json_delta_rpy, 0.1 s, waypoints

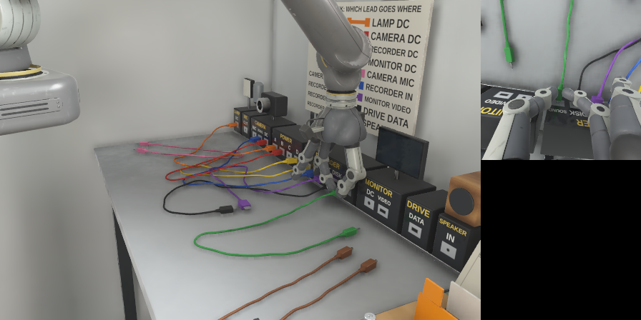R 588 -336 912, 3 -1 -100, 18 98 0, 6, tips 0 -17 176, 30 103 174, 0 12 177, -30 95 176. Base. Camera -112 -824 1267, 62 71 -34, 75 -66 0

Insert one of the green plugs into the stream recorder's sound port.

{"arm": {"position": {"x": 0.5, "y": 0.0, "z": 0.1}, "rotation": {"roll": 0.0, "pitch": 0.0, "yaw": -0.2}, "grip": 0.00, "thumb": {"thumb_x": 0.0, "thumb_y": -0.7, "thumb_z": -0.2}, "index": {"index_x": 0.0, "index_y": 0.2, "index_z": 0.4}, "middle": {"middle_x": 0.0, "middle_y": 0.8, "middle_z": -0.1}, "ring": {"ring_x": 0.0, "ring_y": -1.4, "ring_z": 0.7}}, "base": {"forward": -0.5, "left": 0.0, "turn_left": 0.0}}
